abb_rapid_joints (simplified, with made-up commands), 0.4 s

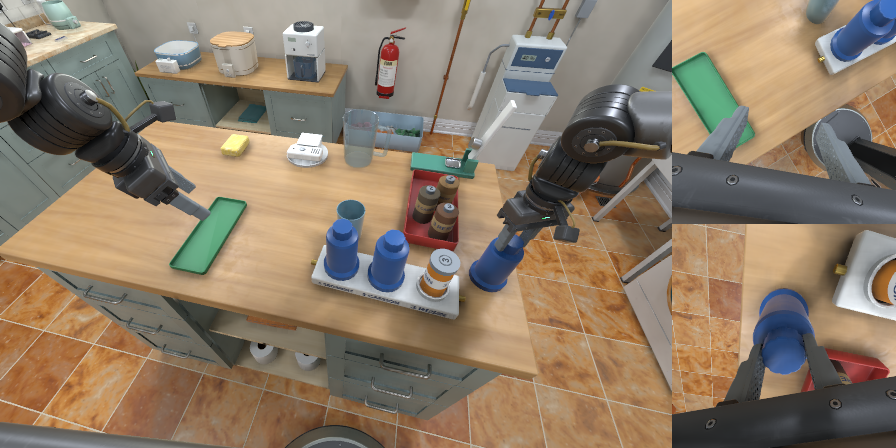R joints 108 39 -123 98 -67 11 -48, 539 -335 139, 0 0 -100, -26 96 0, 41. L joints 114 61 -100 125 -67 9 107, 485 295 269, 27 -33 -90, -77 -64 0, 74. Torso joints 844. Base. Head 5 49. Camera 128 7 637, 65 6 -75, 9 -100 0
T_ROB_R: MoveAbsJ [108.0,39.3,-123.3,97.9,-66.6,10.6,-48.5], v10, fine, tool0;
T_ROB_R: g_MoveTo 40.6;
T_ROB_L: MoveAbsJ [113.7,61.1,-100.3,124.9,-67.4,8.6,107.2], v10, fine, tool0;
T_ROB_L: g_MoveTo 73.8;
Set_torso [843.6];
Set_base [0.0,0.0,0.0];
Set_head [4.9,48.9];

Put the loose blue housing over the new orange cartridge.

T_ROB_R: MoveAbsJ [111.0,39.5,-122.3,98.8,-69.2,12.8,-48.3], v50, fine, tool0;
T_ROB_R: g_MoveTo 30.4;
T_ROB_L: MoveAbsJ [113.7,61.2,-100.3,125.0,-67.4,8.6,107.2], v10, fine, tool0;
